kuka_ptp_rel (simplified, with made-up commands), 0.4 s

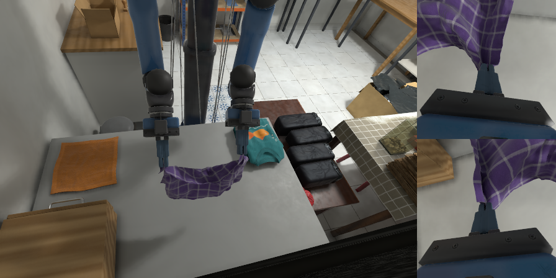R joints -19 19 116 -7 -79 6, 642 -47 385, 81 16 -56, -20 98 0, 2. L joints -11 8 132 -14 -85 11, 576 176 387, 82 9 -56, -11 99 0, 2. Torso joints 763. Base. Camera 921 42 900, -59 5 -81, -6 99 10

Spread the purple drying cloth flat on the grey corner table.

R: GRIP(4.1)
L: GRIP(3.1)
